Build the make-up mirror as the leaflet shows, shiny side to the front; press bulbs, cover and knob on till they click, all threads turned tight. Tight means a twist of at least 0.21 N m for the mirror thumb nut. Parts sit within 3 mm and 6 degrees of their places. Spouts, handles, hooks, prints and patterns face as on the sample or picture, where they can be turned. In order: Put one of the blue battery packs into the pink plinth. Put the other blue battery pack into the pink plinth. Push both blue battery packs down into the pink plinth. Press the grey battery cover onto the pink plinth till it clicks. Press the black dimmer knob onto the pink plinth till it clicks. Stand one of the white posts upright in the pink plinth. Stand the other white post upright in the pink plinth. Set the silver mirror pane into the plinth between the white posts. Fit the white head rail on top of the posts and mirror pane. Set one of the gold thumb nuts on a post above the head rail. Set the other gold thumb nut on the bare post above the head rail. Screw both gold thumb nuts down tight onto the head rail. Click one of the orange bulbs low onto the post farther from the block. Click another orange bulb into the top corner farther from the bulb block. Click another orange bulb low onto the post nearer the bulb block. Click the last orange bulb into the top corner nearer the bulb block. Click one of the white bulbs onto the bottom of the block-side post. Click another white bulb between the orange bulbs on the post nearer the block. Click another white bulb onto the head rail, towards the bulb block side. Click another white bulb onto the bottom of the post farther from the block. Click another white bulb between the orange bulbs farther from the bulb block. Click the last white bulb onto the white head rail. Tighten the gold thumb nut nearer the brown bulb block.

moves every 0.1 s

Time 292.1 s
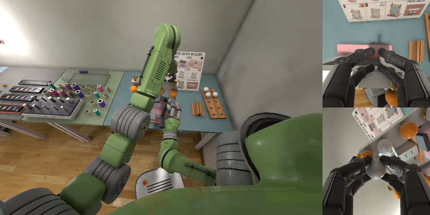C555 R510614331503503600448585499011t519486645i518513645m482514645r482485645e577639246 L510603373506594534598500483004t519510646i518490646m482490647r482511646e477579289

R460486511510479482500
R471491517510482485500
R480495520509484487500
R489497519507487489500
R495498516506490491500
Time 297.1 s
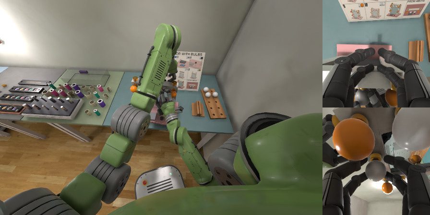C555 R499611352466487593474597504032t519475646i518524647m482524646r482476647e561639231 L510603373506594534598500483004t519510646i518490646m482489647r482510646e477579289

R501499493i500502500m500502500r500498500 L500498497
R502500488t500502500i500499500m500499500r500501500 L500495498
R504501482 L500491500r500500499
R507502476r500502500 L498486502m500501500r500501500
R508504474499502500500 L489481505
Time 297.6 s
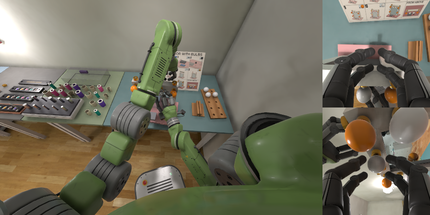C555 R502611345466488593475597504035t519475647i518526647m482525646r482474647e567637226 L510599374506594534598500483004t519510646i518490646m482488647r482509646e478576290

R509505476499505500500 L477479507
R510507478499508501500 L458487510
R513508479498511503500 L444497511
R518510482496515506500 L441502509
R524515486494518510500 L448501507
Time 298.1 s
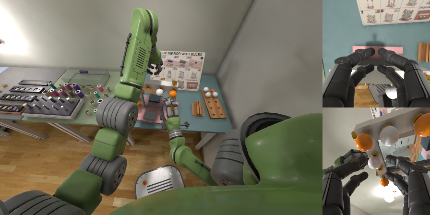C555 R509616334482491598471596503034t519475647i518525647m482525646r482475647e585633231 L488595379506594534598500482004t519510646i518490646m482489647r482510646e467573293

R532520492492520515500 L466504503
R538523499491522520500 L482507500
R542524507490524523500 L493506498
R545524513490524525500 L497502498
R545523519492524527500 L498500499
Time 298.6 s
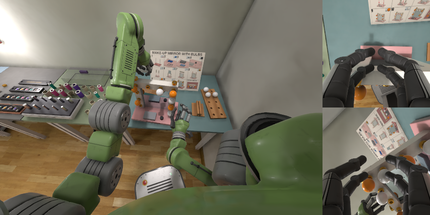C555 R528627334517505598444582505034t519475647i518525647m482525646r482475647e582635233 L478597380506594534598500482004t519510646i518490646m482489647r482510646e461576293

R546521524492524528500
R547518529493524529500
R548516532494524529500
R548514536494525529500
R549512539494525529500
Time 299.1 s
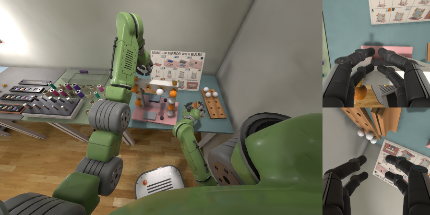C555 R558639351548537579415542532034t519475647i518525647m482525646r482475647e554644235 L478597381506594534598500483004t519510646i518490646m482489647r482510646e462575293

R549509541495525528500
R549507543495525527500
R548506545494526525500
R547504547494527524500
R545503548494528523500
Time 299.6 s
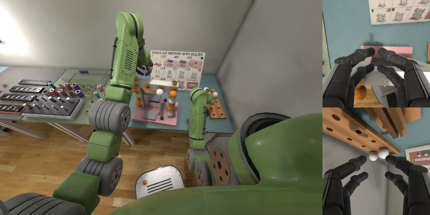C555 R583645373554569549428508569034t519475647i518525647m482525646r482475647e546643277 L478597380506594534598500483004t519510646i518490646m482489647r482510646e462576292

R544503548493528521500
R541506544494527518500
R536510537495526514500
R524512523496519509500
R514510511498511505500
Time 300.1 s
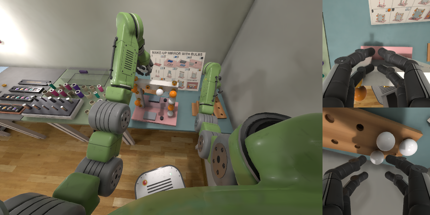C555 R602651392546587516466501594034t519475647i518525647m482525646r482475647e557624311 L478597380506594534598500482004t519510646i518490646m482489647r482510646e461576291

R507505503500505502500
R502501500
Re500492500
Re501492500
Re500492501
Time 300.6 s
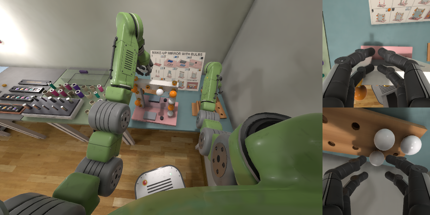C555 R605653394546588514470500595034t519475647i518525647m482525646r482475647e559622313 L478597380506594534598500483004t519510646i518490646m482489647r482510646e461576292

R500499499
Re501493501
hold
R500500499e501503503
R502503500500500501500
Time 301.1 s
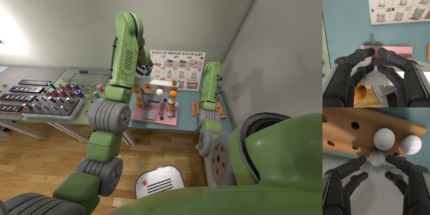C555 R605653394546588514470500595034t519475647i518525647m482525646r482475647e559621313 L478596380506594534598500483004t519510646i518490646m482489647r482510646e461575292

R504508501
R507511502
R508516501
R508516501
R507513501t500506500i500494500m500495500r500506500
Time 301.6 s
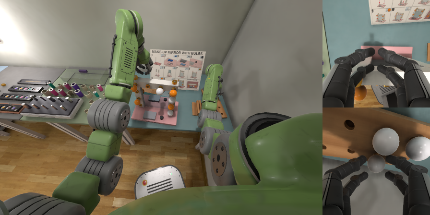C555 R609659395545588513470501595034t519475647i518525647m482525646r482475647e561621314 L478596380506594534598500483004t519510646i518490646m482489647r482510646e461574292

R504509500t500511500i500489500m500489500r500512500
R502504499t500509500i500491500m500491500r500508500
Rt500505499i500492498m500493498r500508498
R500499499t500509496i500485494m500486494r500515494
Rt500515493i500478490m500478490r500523489
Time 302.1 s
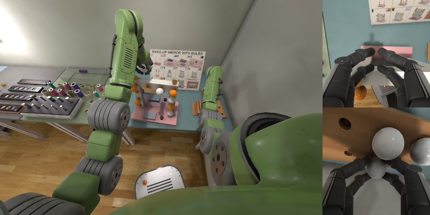C555 R610662396545588514470500595015t519485646i518515646m482516646r482484646e561622314 L478596380506594534598500483004t519510646i518490646m482489647r482510646e461574292

hold
hold
Rr500521490
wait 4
R500499499
hold
hold
R499498499
hold
hold
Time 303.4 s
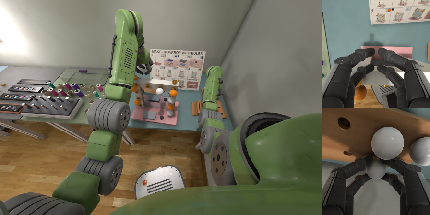C555 R610662396545588514470500595011t519487645i518514645m482514645r482486646e561621314 L478596380506594534598500483004t519510646i518490646m482489647r482510646e461574292

R499495499
R499490499
R500482499
R499476497500500499500
R495469493499497496500
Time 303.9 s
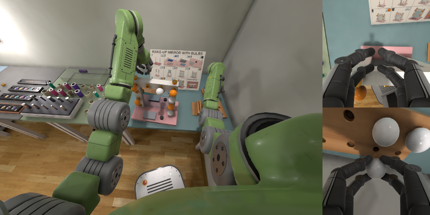C555 R610654395546588514469501595011t519487645i518514645m482514645r482486646e561620315 L478596380506594534598500483004t519510646i518490646m482489647r482510646e461574292

R488466486498491492500
R476473472496482487500
R464484459493475484500
R457494454492472483500
R454499453492472484500
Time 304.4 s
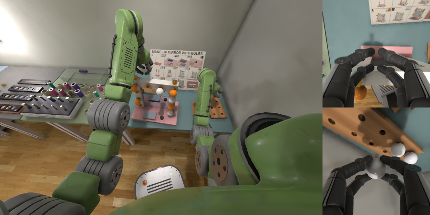C555 R594644378558576528437520575011t519487645i518514645m482514645r482486646e551632297 L478596380506594534598500483004t519510646i518490646m482489647r482510646e462574292

R453503454491472484500
R452505457491473484500i501481492m501482493r501521490
R451506458492474484500
R450505460493474484500
R448504461494475483500
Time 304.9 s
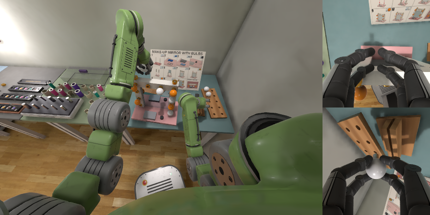C555 R571646359560565546420547538011t519487645i518514645m482514645r482486646e544642264 L478596380506594534598500483004t519510646i518490646m482489647r482510646e462574293

R447504462494475482500
R447504464494476481500
R446504465494477481500
R445504467495477480500
R444504469495477478500
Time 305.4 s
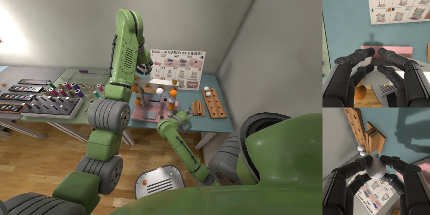C555 R542647341556550566434575499011t519487645i518514645m482514645r482486646e555641245 L478596380506594534598500483004t519510646i518490646m482489647r482510646e462574293

R443503470495478477500
R442503472495480477500
R441502474495480475500t499511495i501482492m501482492r501522490
R440502476495480474500i501482492m501482492r501522490
R439503479494481472500i501482492m501482492r501522490
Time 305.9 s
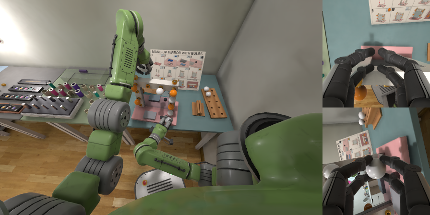C555 R508648327546532583484595473011t519487645i518514645m482514645r482486646e554641254 L478596380506594534598500483004t519510646i518490646m482489647r482510646e462574293

R438503482493482470500i501482492m501482492r501521490
R438503486492482468500i501482492m501482492r501521490
R438505490490482466500i501482492m501482492r501522490
R441506498488481463500i501482492m501482492r501522490
R445508506485481461500i501482492m501482492r501522490
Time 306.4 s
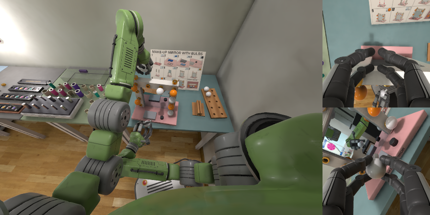C555 R476651323534522591551577462011t519487645i518514645m482514645r482486646e533640258 L478596380506594534598500483004t519510646i518490646m482489647r482510646e462574293

R454509515482482461500i501482492m501482492r501522490
R464510523480482461500i502482492m502482492r501522490
R475510532479482463500i502482492m502482492r502522490
R484508538478482465500i502482492m502482492r502522490
R493506541479484470500i502482492m502482492r502522490
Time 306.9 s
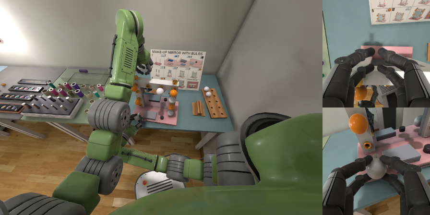C555 R462655337527534590593517466011t519487645i518514645m482514645r482486646e520636262 L478596380506594534598500483004t519510646i518490646m482489647r482510646e462574293

R498504539482485475500i502482492m502482492r502522490
R501502530487488483500i502482492m502482492r502522490
R502501520492492489500i502482492m502482492r502522490
R501499510496496494500i502482492m502482492r502522490
Rt498511495i502482492m502482492r502522490
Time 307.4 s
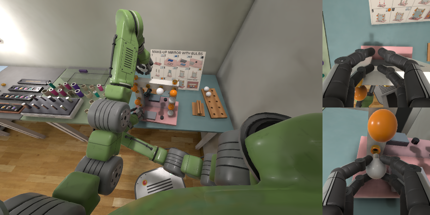C555 R462657351524546586597483482011t519487645i518514645m482514645r482486646e518634268 L478596380506594534598500483004t519510646i518490646m482489647r482510646e462574293

Ri502482492m502482492r502522490
R501500499i502482492m502482492r502522490
Ri502482492m502482492r502521490
Ri502482492m502482492r502521490
Ri502482492m502482492r502521490
Ri502482492m502482492r502521490
Ri502482492m502482492r502521490
Ri502482492m502482492r502521490
Ri502482492m502482492r502521490
R501500500i502482492m502482492r502521490
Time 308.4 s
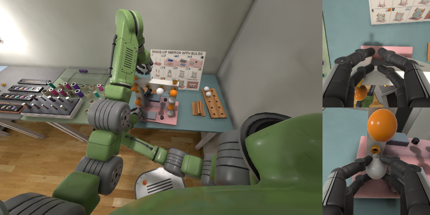C555 R462657351523546586597483483011t519487645i518514645m482514645r482486646e518634268 L478596380506594534598500483004t519510646i518490646m482489647r482510646e462574293

Ri502482492m502482492r502521490
Ri502482492m502482492r502521490
Ri502482492m502482492r502521490
Ri502482492m502482492r502521490
R500499501499501500500i502482492m502482492r502521490 L500501498
R499499505497503501500i502482492m502482492r502521490 L500504496
R499499508496504501500i502482492m502482492r502521490 L500507495
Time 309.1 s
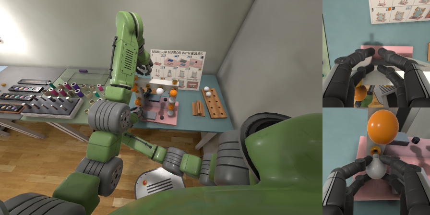C555 R462657353525549584597483480011t519487645i518514645m482514645r482486646e517633269 L478597379506594534598500483004t519510646i518490646m482489647r482510646e462575292

R501499509497504501500i502482492m502482492r502521490 L500509495
R501499508i502482492m502482492r502521490 L500509495
R501499506i502482492m502482492r502521490 L500508496
R501499503500500500500i502482492m502482492r502521490 L501506497
Ri502482492m502482492r502521490 Lr500501501
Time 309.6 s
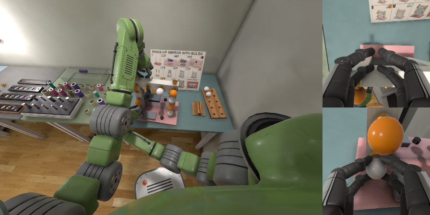C555 R462657356528551582596483478011t519487645i518514645m482514645r482486646e514632271 L478600378506594534598500482004t519510646i518490646m482489647r482509646e462579290

Ri502482492m502482492r502521490 Lm500501500
R500499499i502482492m502482492r502521490
Ri502482492m502482492r502521490 Lr500502501
R501499500t499518491i502473486m502472485r502531483 L500505497
R501499503t499521489i502469482m502468482r502534479 L500508496r500502501
R501499505t499522489i502468482m502468482r502535479 L500509495r500503501
R501498507t499521489i502469482m502468482r501534479
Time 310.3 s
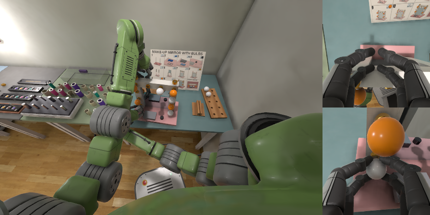C555 R462658357527551582596483478009t519488645i518513645m482514645r482486645e514632272 L478601378506594535598501482004t519510646i518490646m482490647r482510646e461579290

R502498510i502469482m502468482r502534480 L500509496
R502498512
R503498512 Lr500503502
hold
hold
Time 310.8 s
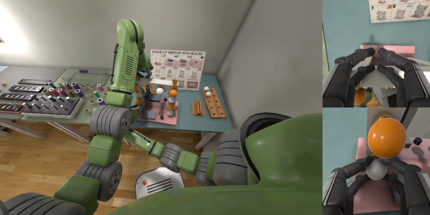C555 R462658359527551581596483478007t519489644i518512644m482514644r482487645e514631273 L478601379506593535598501482004t519510646i518490646m482490647r482510647e462579291

R502498508 L500506497
R501498506t500515493i500476488m500475488r500526487 L500503497m500499500
R501499503t500505498i500491497m500491497r500510497 L500502497r500503501
R500499501t500499500i500500501m500500501r500500501 Lr500503501
R500499501t499499500i500501500m500501500r500499500
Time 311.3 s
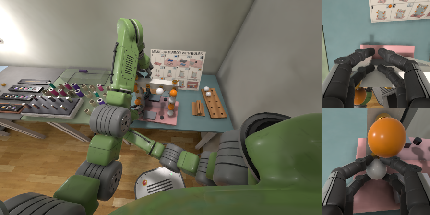C555 R462658358527551582596483478010t520488644i518514645m482515645r482486645e514631272 L478600379506594534598500482004t519510646i518490646m482490646r482510647e462579291

Rt499498500m500501500r500499500
Rt499498500i500501499m500501499r500498499
R501499500t500493501i500505500m500505500r500494500
R500497497t500490502i500509501m500508501r500492501
R498494493t499488501i500510501m500509501r500491501 Lm500499500
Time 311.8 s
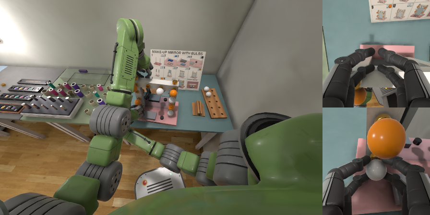C555 R462657357528551582596483478022t519481645i518519645m482520645r482480646e514631271 L478601378506594534598500482004t519510646i518490646m482490646r482510647e462579290

R496492486t499494501i500506501m500506501r500494501
R494489480m500502501r500498501
R495487472504504505500i500500501
R499487463509509512500r500501500
R512494458514515522500 Lr500504500
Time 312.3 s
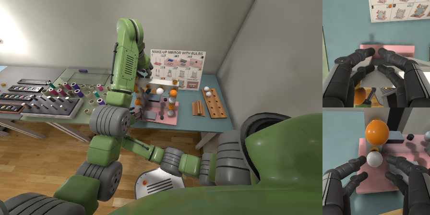C555 R461652345528548583596493472034t518475646i518525646m482526647r482475647e515631267 L478601378506594534598500482004t519510646i518490646m482490646r482510647e462579290

R527502457518520530500
R542507462520524534500 Lm500499501
R551508469519525534500 L501502497r500503501
R558506477518525533500
R561502484517525531500
